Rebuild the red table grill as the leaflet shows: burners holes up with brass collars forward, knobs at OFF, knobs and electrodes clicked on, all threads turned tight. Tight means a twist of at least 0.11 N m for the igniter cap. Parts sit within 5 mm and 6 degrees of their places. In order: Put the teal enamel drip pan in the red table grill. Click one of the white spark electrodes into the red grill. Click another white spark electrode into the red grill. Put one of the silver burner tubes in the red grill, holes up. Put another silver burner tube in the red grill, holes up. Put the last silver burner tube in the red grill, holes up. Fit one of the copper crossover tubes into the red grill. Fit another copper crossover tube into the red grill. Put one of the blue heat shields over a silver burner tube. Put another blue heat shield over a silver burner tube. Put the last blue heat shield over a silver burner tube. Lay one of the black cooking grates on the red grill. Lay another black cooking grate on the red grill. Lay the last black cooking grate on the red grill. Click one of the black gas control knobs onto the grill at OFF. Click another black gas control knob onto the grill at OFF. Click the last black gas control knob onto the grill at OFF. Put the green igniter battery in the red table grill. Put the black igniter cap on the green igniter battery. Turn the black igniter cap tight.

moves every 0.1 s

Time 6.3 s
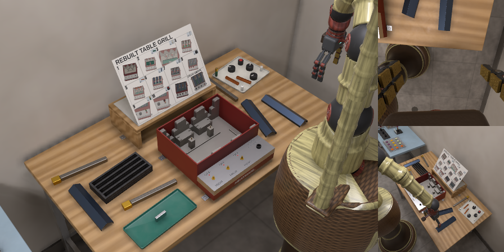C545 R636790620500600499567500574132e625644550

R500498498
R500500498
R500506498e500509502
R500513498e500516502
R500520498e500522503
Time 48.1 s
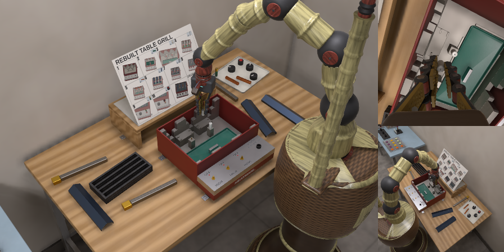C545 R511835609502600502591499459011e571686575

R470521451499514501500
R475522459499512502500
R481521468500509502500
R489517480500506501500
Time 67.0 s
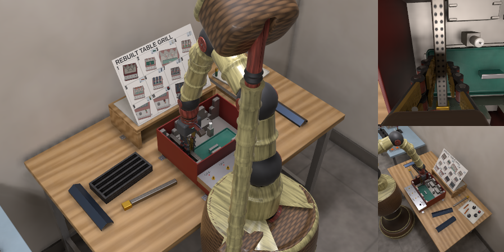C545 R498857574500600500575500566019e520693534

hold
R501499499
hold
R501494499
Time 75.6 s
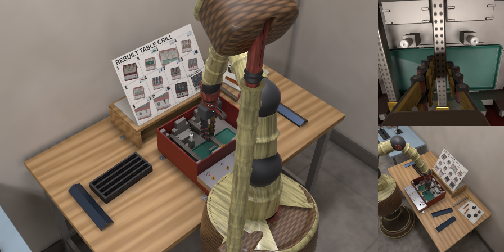C545 R518854592501600499575500566019e533693541

R501514499
R501507500
R501502500
hold
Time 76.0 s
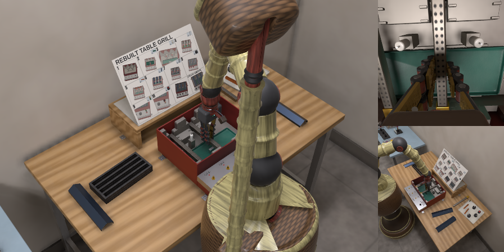C545 R518857592500600500575500566019e533696544

hold
R500498499500500500500
hold
hold
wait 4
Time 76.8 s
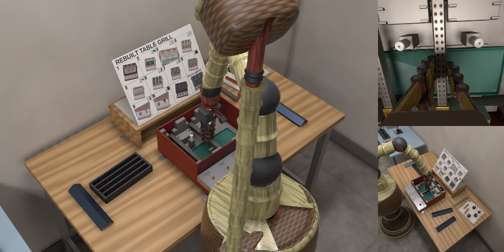C545 R518857592500600499575501566019e533696544

hold
R500498499500500500510
hold
hold
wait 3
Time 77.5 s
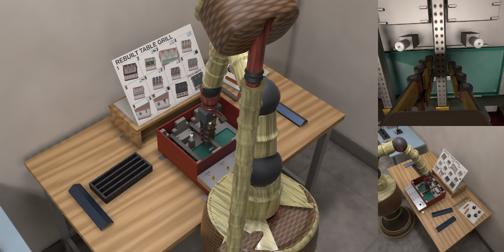C545 R518857592500600499575501566030e533696544

hold
hold
R500497498
R501489499
R500478501500503499506
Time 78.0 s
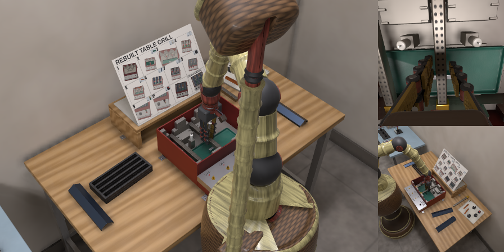C545 R518855592500600499576500565029e533695543

R498467506500513499500
R496462512500523500500
R494463520500532500500
R493469525500537500500
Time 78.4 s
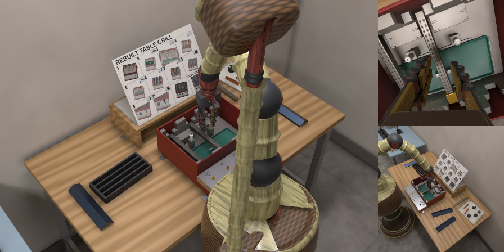C545 R517840599501600500594500534035e534688538

R491475527500539500500
R491478526500539500500
R492479525500540500500
R492479527500540500500
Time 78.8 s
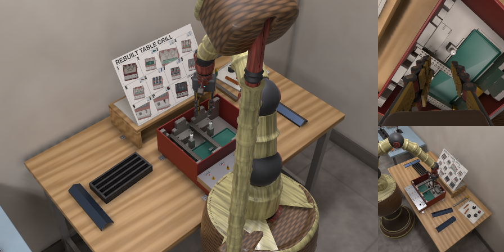C545 R513831611501600499597499476035e533687540

R492481527500539500500
R491482528501539500500
R490482529501539500500
R490483530500537500500
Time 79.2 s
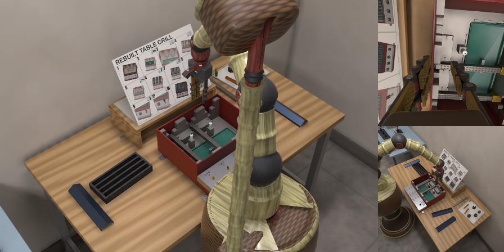C545 R509824623501600499569499427035e532689544

R491486529500532500500
R492490526501526500500
R494494518501518500500
R497498510501510501500
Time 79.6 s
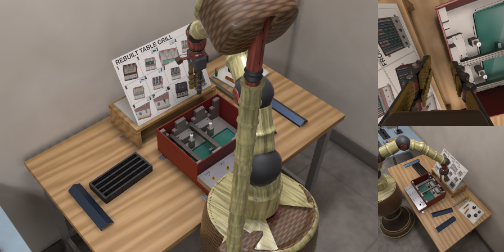C545 R506822634501600499541498409035e530693550

R499499503501504501500
R500499500
hold
hold
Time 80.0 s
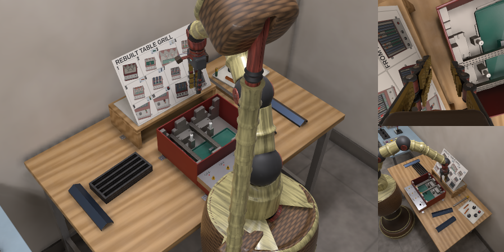C545 R505822634500600499539499408035e530694550

B500499500
B499493500
B498483500
B496472500
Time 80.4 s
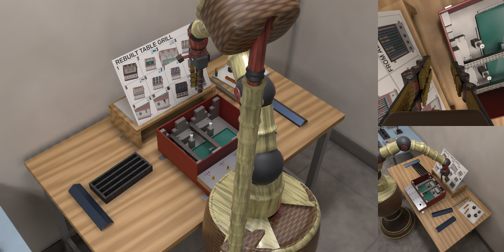C545 R508822637501600500539500408035e533694553

B495463501
B494455501
B494449500
B494446500
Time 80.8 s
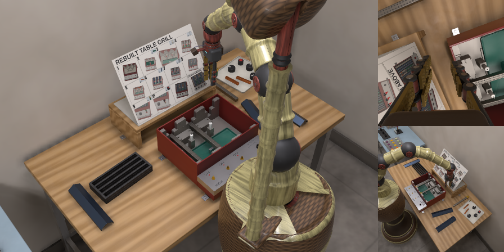C545 R524822650500600500539500408035e547694564

B493447501
B493450501
B494455500
B496463500
